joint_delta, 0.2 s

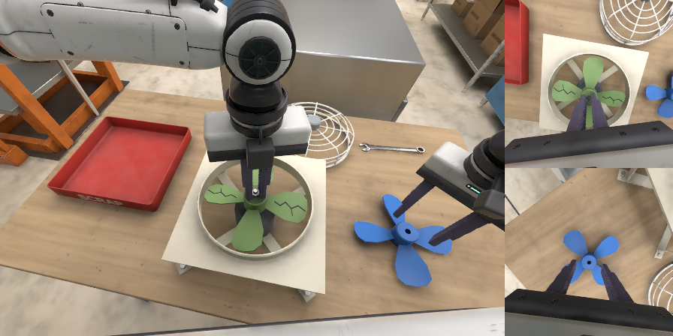R joints 105 86 -111 135 -93 85 -76, 302 -334 71, 0 0 -100, 82 58 0, 61. L joints 103 10 -96 103 102 -83 -85, 360 -25 134, 0 0 -100, 5 -100 0, 12. Torso joints 330. Base. Head -4 53. Camera 144 -5 491, 60 -4 -80, -7 -100 0

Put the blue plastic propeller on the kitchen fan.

R471488481499463468511500 L520494481497516515781495 B500500500 E500500
